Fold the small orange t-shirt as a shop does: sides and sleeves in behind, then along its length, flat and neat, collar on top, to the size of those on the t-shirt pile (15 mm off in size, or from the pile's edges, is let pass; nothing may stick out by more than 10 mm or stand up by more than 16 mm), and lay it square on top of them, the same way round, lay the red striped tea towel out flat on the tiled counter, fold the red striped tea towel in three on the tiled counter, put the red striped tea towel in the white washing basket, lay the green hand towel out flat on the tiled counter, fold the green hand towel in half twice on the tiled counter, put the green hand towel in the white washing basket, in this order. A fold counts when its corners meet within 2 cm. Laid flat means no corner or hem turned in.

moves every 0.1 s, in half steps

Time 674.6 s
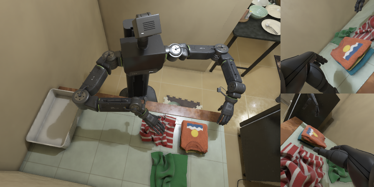C562 R525729317517598489581480446044t564551586i519603597m504611599r486612591l469600575e423694341 L626726330494598483532518593080t513511603i518414605m504410605r489409602l477414587e635695432

Rt451439517i498486507m500479506r503483509l508488510
Rt465464503m500488503r501486506l505492506
Rt486484497m500496501l502496503
Rt492494498
R501498498500498500500t495507501i500495501m500494500r500492501l501496503 L489498504500496500500t500495501i500504500m500506500r500507501l500504502
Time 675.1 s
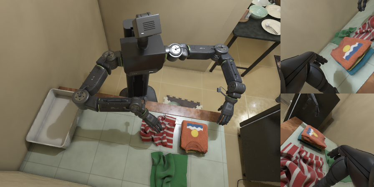C562 R525729317517598489582480446081t515490603i517587605m503589605r489590602l476588586e423694341 L626726330494598483532518593080t513511603i518414605m504410605r489410602l476412586e635695432

R508498491502496501500t496514501i500489500m500489500r500488501l501492504 L473498506502488501500t500489501i500510500m500512500r500513501l500508504
R517498481501494503500t499515501m500488500r500487500l500492504 L457498508504480500500t500487501i500509500m500513500r500512500l500508504
R524500475502492505500t500511500i500494499m500488500r500488500l500493503 L447498508504474500500t500487500i500506498m499512500r500511500l500506503
R525500472502492505500t500510500i500493500m500488500r500489500l500493502 L440498509504470500500t500488500i500507499m499512500r500511500l501508502
R527500472502490505500t500510500i500488500m500488500r500488500l500491502 L435498509504468500500t500488500i500511500m500512500r500512500l501511502
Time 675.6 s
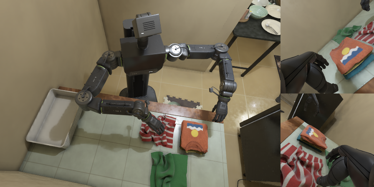C562 R530729313515599492585483450048t513510605i517572606m503570605r489570602l477575591e428693339 L617727332497599486516515598049t513491604i517429605m503430605r489430602l477426592e635695434

R528500471502490505500t500504500m500495500r500495500l500492501 L431498509504466500500t500496500i500502500m500501500r500506500
R530500471502490505500t500503500i500497500m500495500r500495500l500494500 L428496511506464501500t501488499i500506500m500502500r500504500l500506500
R530500470502490505500t500503500i500497500l500496500 L428496511506462501500t500498500m500504500r500503500l500502500
R530502470502488505500t500506499i500496500l500496500 L427498508506460501500t500498500m500505500l500503500e502504451
R530502470501488507500t500501500i500498500l500498500 L427498508506458501500t500495500i500503500m500501500
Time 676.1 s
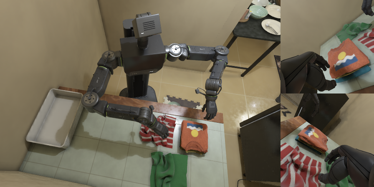C562 R536730306511599495589488457033t513517604i517562606m503563605r489563602l476566592e437693337 L603727334500599490489510599034t513484604i517437605m503436605r489436602l477434592e635696429

R530504470501488507500m500499500l500498500 L426498505506456501500t501483496i500508498m500503499
R527504472502490505500t500499500 L426498505506460501500t500501500i500501500m500501500
R524504475502490505500 L433498504506464502500t499507501e487478423
R521504481502492505500 L440498503506468502500i500496501e485432433
R520506483502492505500 L446498505506466501500e476372440
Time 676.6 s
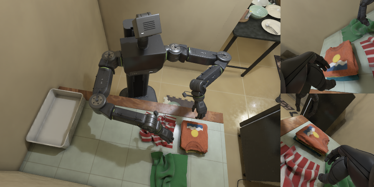C562 R542731300506600498593494463034t513516604i517562606m503563605r489563602l476565592e447693335 L588727334501600494462506592033t512483605i517438605m503437605r489437602l477435592e633693414

R523508482502492505500 L447502508506462501500e458350434
R522514479501490507500 L449508507506458501500e447356431
R525520478501490507500 L450518505506456502500e435382424
R524526480501492507500 L449528502506456502500e429410417
R523530482500492504500 L449538502506458502500e425434416
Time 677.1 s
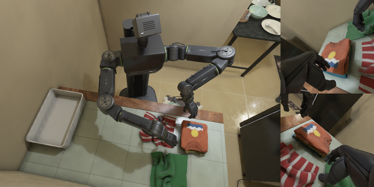C562 R547735296501600500595499470034t513516604i517562606m503563605r489563602l476565592e457695335 L577731335500600498436501577034t512484605i517437605m503437605r489437602l477435592e623667399

R520532485500494504500 L449544502505460504500e424452418
R519534486500494504500 L450548500505464504500e427472421
R516536487500494504500 L452550499505466504500e428482424
R515536489500494504500 L454552500505468504500e428488430
R513534490500494504500 L460548498505470504500e428488439
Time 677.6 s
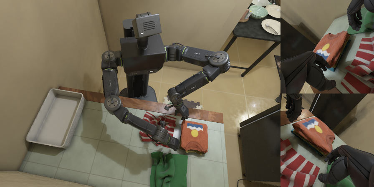C562 R551743292497600501597503474034t513516604i517562606m503563605r489563602l476565592e466699336 L567741334497600502418497558034t512484605i517437605m503437605r489437602l477435592e607659382

R511532494500494504500 L465544500503472503500e431490447
R509522495 L474532500501478503500e447492462
R504512500499498502500
L493506501
hold
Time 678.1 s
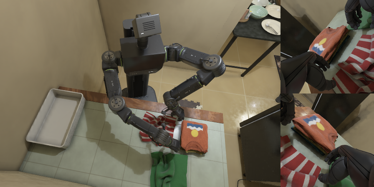C562 R553747291495600502597505477034t513516604i517562606m503563605r489563602l476565592e471701337 L563747334496600502412495548034t512484605i517437605m503437605r489437602l477435592e597658375

hold
R497498501
hold
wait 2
L501498503
hold
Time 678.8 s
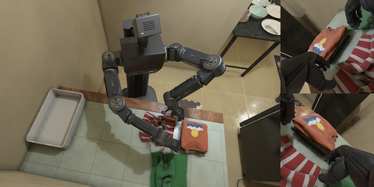C562 R553747291495600501597505476034t513516604i517562606m503563605r489563602l476565592e471701337 L564747334496600502412495548034t512484605i517437605m503437605r489437602l477435592e597658375

hold
hold
Ri500498500m500499500r500499500 L497500501
R498504504500502500500t500503500r500496500l500497500 L497504501e493498495
R498508504500504500500t501512498i500493499m500497499 L499510502e488496493
R498514504500508500500t500502500i500498500m500499500 L499514502e483494493
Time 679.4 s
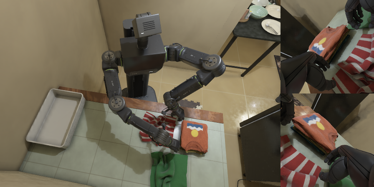C562 R553748291495600502597505475024t513523604i517558605m503561605r489560602l476562592e471701337 L564748334496600502412495548034t512484605i517437605m503437605r489437602l477435592e597657375

R498516504500510500500t500510497i500493498m500496499 L498516504e482496490
R500520504498510499500t499496501i501502500m500499500 L498518504e485502489
R501520503498510499500 L498520504
R501520503498510499500i500504501 L499520502
R501518503500512500500 L499520502
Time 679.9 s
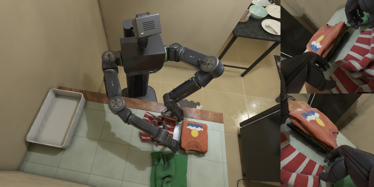C562 R553752291496600501595504468027t512520605i518559605m503559605r489559602l476562592e470703337 L564752334496600502412495548034t512484605i517437605m503437605r489437602l477435592e594657373

R500518504500510500500 L498518504502500501500
R500514504500508500500 L498516504
R498508504
hold
R498500504500502500500
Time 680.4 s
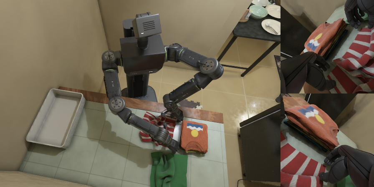C562 R554755291496600502593505464027t512519605i517559605m503559605r489559602l476562592e470704337 L564755334495600503412494548034t512484605i517437605m503437605r489437602l477435592e594659372

hold
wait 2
R497500501 L499500502
R497504501 L497504501
R499506502 L497506501
R499508502 L497508501
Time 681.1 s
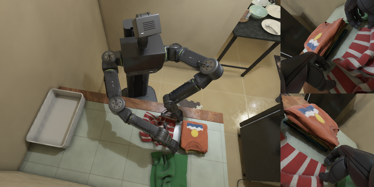C562 R554755291496600502593505463027t512519605i517559605m503559605r489559602l476562592e470704337 L564755334495600503412494548034t512484605i517437605m503437605r489437602l477435592e594660371

R498506504 L499508502498500499500
R498506504 L499508502
R497506503 L498508504
R497508501 L499506502
R497508501 L499506502
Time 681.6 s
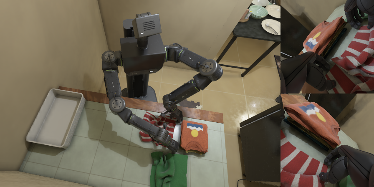C562 R554757291495600502593505463027t512519605i517559605m503559605r489559602l476562592e471705337 L564757334495600503412495548034t512484605i517437605m503437605r489437602l477435592e594661371

R499508502 L499508502
R499506502 L499508502
R499508502 L499508502
R498498504 L499498502
Rm500500501
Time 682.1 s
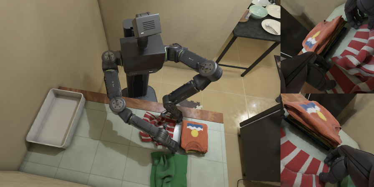C562 R554759292496600502593505463028t512519605i517559605m503559605r489559602l476562592e471706337 L564758334496600502412495548034t512484605i517437605m503437605r489437602l477435592e593662370

R497498501
hold
Rt501501500
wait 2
R498500504499500497500 L497500503499500497500
R498500504498500495500 L497500503497500497500
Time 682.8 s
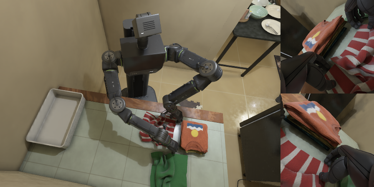C562 R554758291496600501593504463027t513520605i517559605m503559605r489559602l476562592e471706337 L564758334496600502412496548034t512484605i517437605m503437605r489437602l477435592e594662370

R497500503498500495500m500501500 L497500503498500495500
R497500503499500493500 L497500503496500494500
Rt500500499 L497500503
hold
hold
